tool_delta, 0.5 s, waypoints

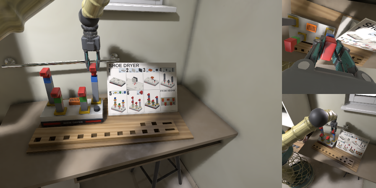R -224 336 829, 0 100 2, 99 0 17, 31. Camera 633, 3 51 86, 100 -6 0

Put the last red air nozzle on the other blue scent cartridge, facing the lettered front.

R499500512499499499492
